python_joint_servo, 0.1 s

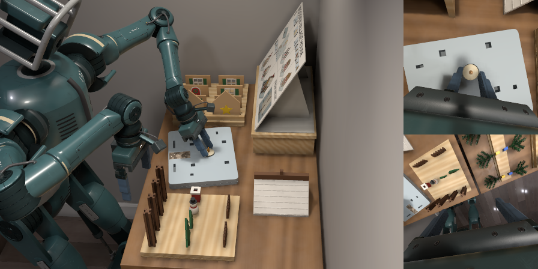R joints 115 48 -93 116 -68 97 -112, 377 -178 295, 0 0 -100, 0 -100 0, 110. L joints 95 70 -126 130 -138 55 -105, 396 279 41, 43 -2 -90, -4 -100 0, 36. Torso joints 389. Base. Camera 902 -1099 1202, -28 75 -60, 95 31 -6
right.servo_j([2.013, 0.844, -1.619, 2.021, -1.182, 1.695, -1.947])
right.gripper.move(0.110)
left.servo_j([1.652, 1.230, -2.205, 2.268, -2.411, 0.963, -1.829])
left.gripper.move(0.036)
torso.move(0.389)
base.move(0.000, 0.000, 0.000)

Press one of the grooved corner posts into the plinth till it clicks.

left.servo_j([1.682, 1.243, -2.192, 2.292, -2.371, 0.989, -1.851])
